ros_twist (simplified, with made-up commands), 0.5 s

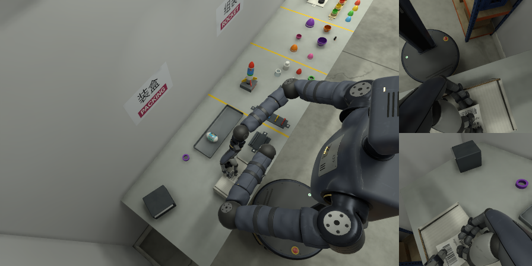R 420 65 882, -55 46 -70, 82 44 -35, 8, tips 15 35 124, 23 59 125, 6 57 125, -9 40 66, -22 39 59. L 368 78 894, 70 33 -64, 71 -16 69, 14, tips 15 -33 124, 24 -63 126, 6 -62 126, -10 -40 64, -22 -40 58. Camera 328 412 2030, 26 -38 -89, -90 -42 -9

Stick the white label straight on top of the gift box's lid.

right_twist: {linear: {x: 0.000, y: 0.000, z: 0.011}, angular: {x: 0.00, y: 0.00, z: 0.00}}
right_gripper: {position: 0.013}
right_thumb: {thumb_x: 0.000, thumb_y: 0.000, thumb_z: 0.000}
right_index: {index_x: 0.000, index_y: 0.000, index_z: 0.000}
right_middle: {middle_x: 0.000, middle_y: 0.003, middle_z: 0.001}
right_ring: {ring_x: 0.000, ring_y: 0.000, ring_z: 0.000}
right_little: {little_x: 0.000, little_y: 0.000, little_z: 0.000}
left_twist: {linear: {x: -0.082, y: 0.067, z: 0.056}, angular: {x: 0.00, y: 0.00, z: 0.00}}
left_gripper: {position: 0.013}
left_thumb: {thumb_x: 0.000, thumb_y: 0.000, thumb_z: 0.000}
left_index: {index_x: 0.000, index_y: 0.003, index_z: 0.000}
left_middle: {middle_x: 0.000, middle_y: 0.000, middle_z: 0.000}
left_ring: {ring_x: 0.000, ring_y: 0.000, ring_z: 0.002}
left_little: {little_x: 0.000, little_y: 0.000, little_z: 0.000}
